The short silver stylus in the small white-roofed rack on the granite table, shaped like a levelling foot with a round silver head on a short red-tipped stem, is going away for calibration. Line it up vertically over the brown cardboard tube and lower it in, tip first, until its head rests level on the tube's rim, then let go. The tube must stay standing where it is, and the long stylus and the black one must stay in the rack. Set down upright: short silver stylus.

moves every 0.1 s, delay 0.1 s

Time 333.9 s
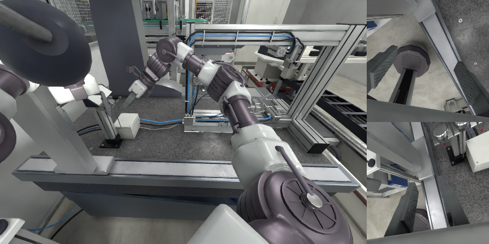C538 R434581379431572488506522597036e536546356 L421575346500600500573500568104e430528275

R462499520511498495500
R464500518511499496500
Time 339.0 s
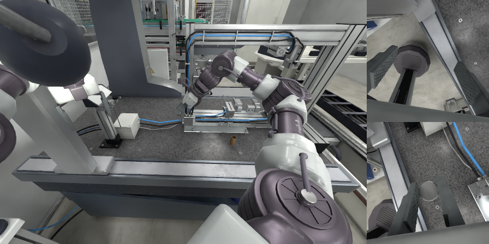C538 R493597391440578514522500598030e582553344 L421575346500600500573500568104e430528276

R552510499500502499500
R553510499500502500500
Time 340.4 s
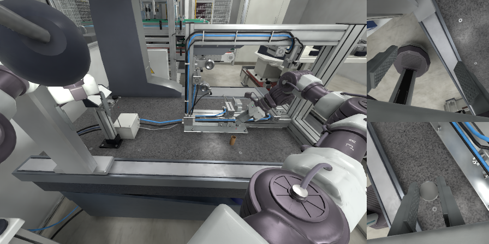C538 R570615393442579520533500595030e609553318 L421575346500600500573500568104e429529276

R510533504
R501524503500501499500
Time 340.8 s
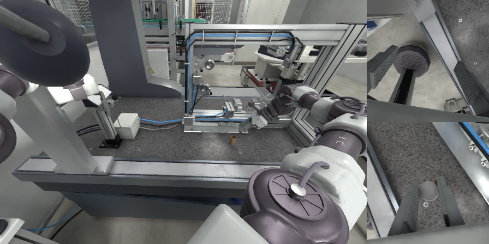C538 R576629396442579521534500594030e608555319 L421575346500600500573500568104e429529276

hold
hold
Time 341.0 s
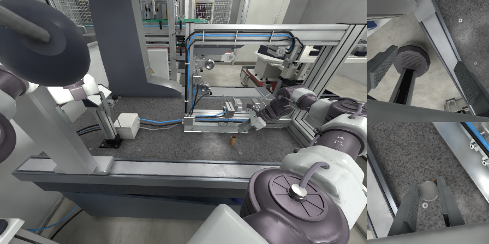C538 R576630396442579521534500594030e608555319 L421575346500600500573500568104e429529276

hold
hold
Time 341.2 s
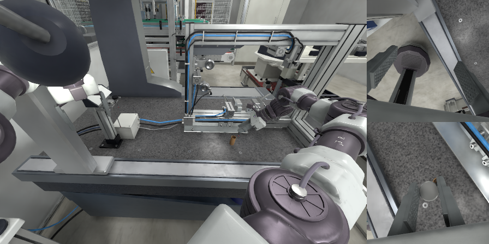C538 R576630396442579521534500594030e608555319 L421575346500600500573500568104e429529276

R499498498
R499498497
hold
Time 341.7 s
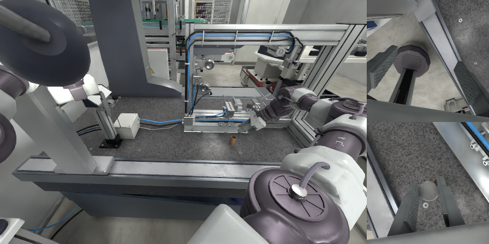C538 R575629395442579521534500594030e608555319 L421575346500600500573500568104e429529276

R496502503
R493507508
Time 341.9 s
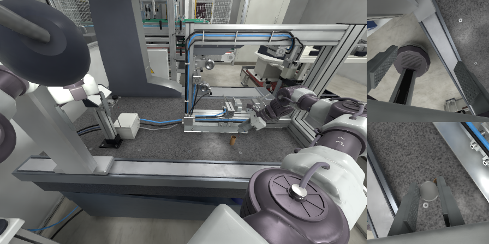C538 R575629396442579521534500594030e608555319 L421575346500600500573500568104e429529276

R491512512
R492516512
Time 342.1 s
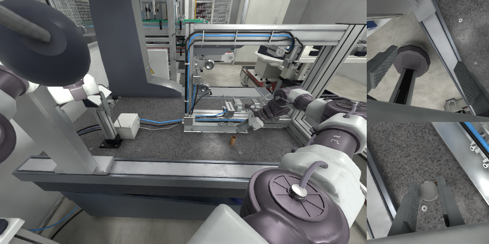C538 R574632398442579521534500594030e607555321 L421575346500600500573500568104e429529276

R494519507
R498521502
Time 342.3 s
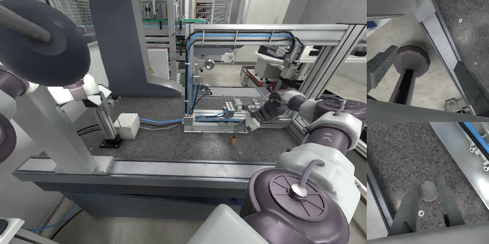C538 R572636401442579520534500594030e604556324 L421575346500600500573500568104e429529276

R500520498
R501519498
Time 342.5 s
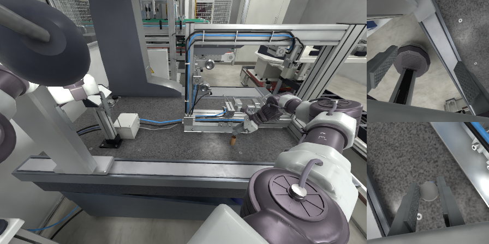C538 R572641401442579521534500594030e603557326 L421575346500600500573500568104e429529276

R500515498
R500510498
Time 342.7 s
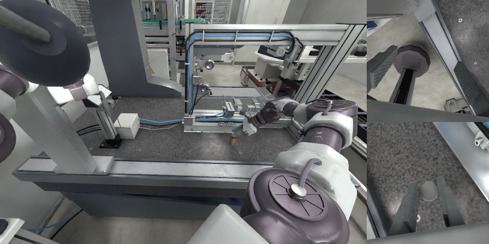C538 R572645401442579521534500594030e602558326 L421575346500600500573500568104e429529276

R500506498
R500504498
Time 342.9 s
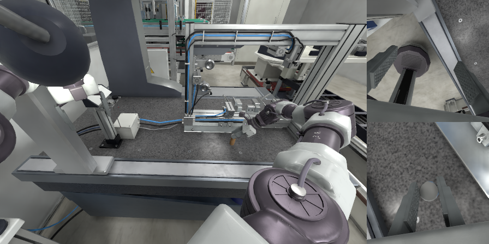C538 R572647401442579521534500594030e602558327 L421575346500600500573500568104e429529276

hold
R500499499
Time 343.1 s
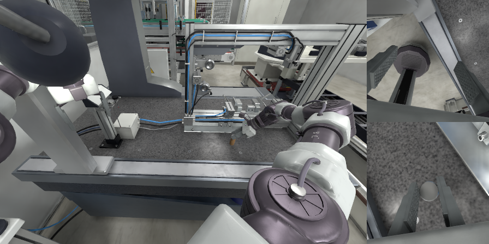C538 R572648401442579521534500594030e602559327 L421575346500600500573500568104e429529276

hold
hold
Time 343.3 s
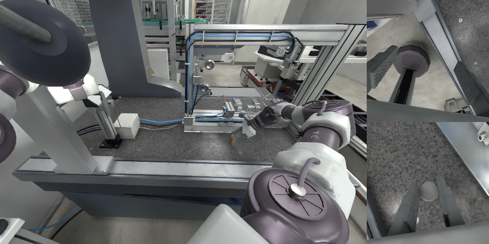C538 R572648401442579521534500594030e602559327 L421575346500600500573500568104e429529276

R500499499500500500540
hold
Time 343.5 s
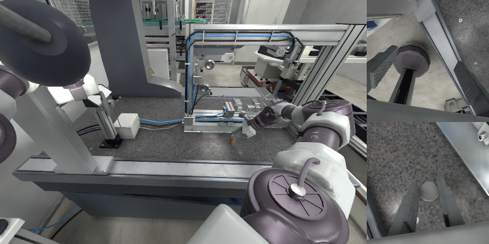C538 R572648401442579521534500594030e602559327 L421575346500600500573500568104e429529276

hold
hold
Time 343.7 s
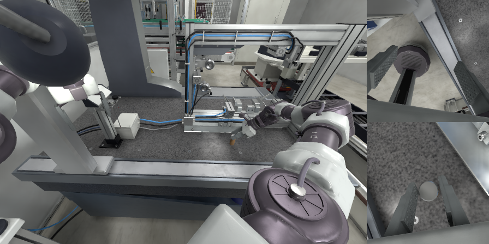C538 R572648401442579521534500594044e601559327 L421575346500600500573500568104e429529276

R499497498
L500499496
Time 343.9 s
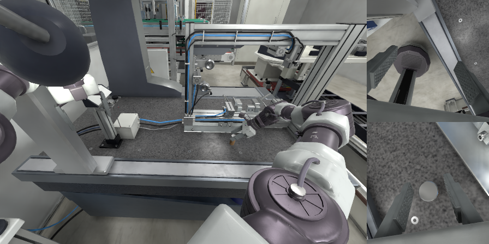C538 R572648401442579521534500594058e601559327 L421575346500600500573500568104e429529276

hold
hold
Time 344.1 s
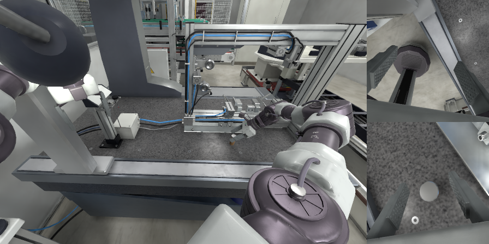C538 R572648401442579521534500594070e602559327 L421575346500600500573500568104e429529276

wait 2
R502493498
R507485496
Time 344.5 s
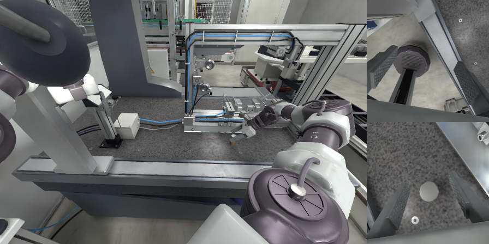C538 R572648401442579521534500594070e602559327 L421575346500600500573500568104e429528276

R514474493
R520464491
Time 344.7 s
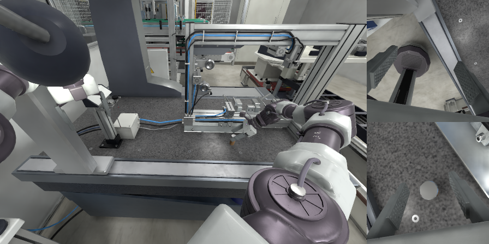C538 R573645401442579521534500594070e603558326 L421575346500600500573500568104e429528275

R523458490
R524457489e499491501
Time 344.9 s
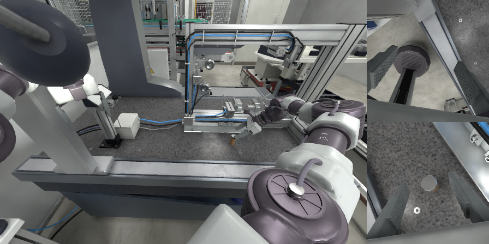C538 R577638399442579521534500594070e605556324 L421575346500600500573500568104e429528276

R520462490e495492506
R515470492e493491508
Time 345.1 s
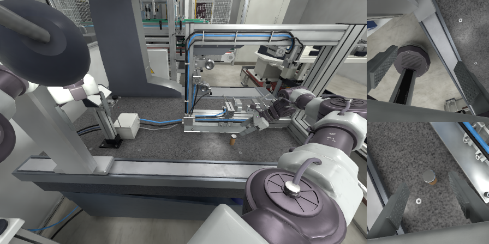C538 R582630398443579521534500594070e605554323 L421575346500600500573500568104e429529276

R508481494
R503492495
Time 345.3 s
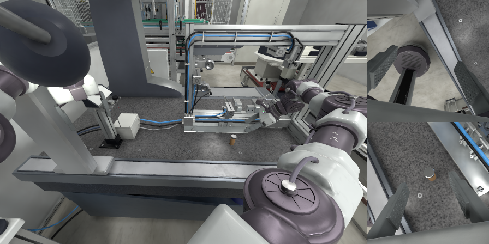C538 R586623396442579521534500594070e605552323 L421575346500600500573500568104e429529276

hold
hold
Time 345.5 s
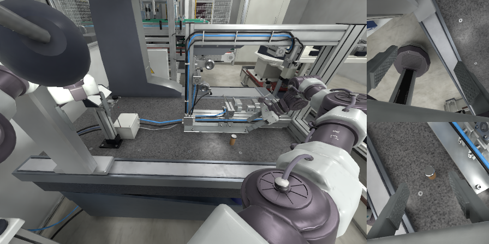C538 R587621396442579521534500594070e605551324 L421575346500600500573500568104e429529276

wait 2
R499499497
R499499496
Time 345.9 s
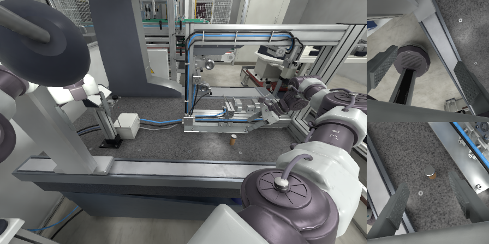C538 R587621396442579521534500594070e604551324 L421575346500600500573500568104e429529276

hold
R499499497
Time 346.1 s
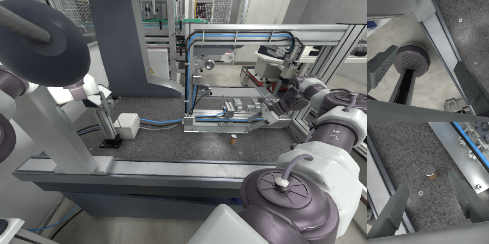C538 R587621396442579521534500594070e605551323 L421575346500600500573500568104e429529276

hold
hold
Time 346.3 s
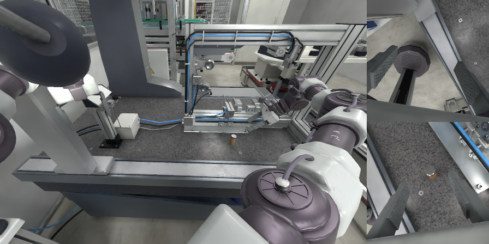C538 R587621395442579521534500594070e605551323 L421575346500600500573500568104e429529276

hold
hold
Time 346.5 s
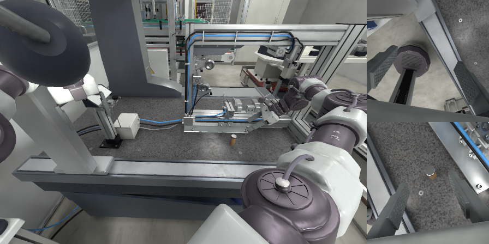C538 R587621395442579521534500594070e605551323 L421575346500600500573500568104e429529276

hold
hold
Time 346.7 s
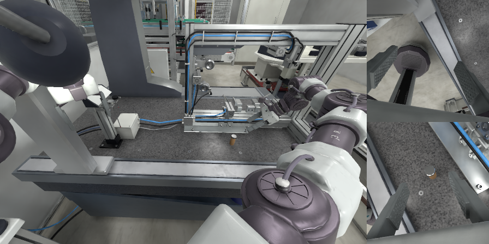C538 R587621395442579521534500594070e605551323 L421575346500600500573500568104e429529276

hold
hold
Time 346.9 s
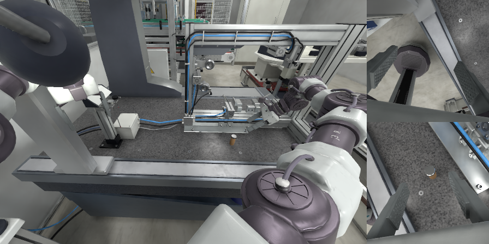C538 R587621395442579521534500594070e605551323 L421575346500600500573500568104e429529276

done
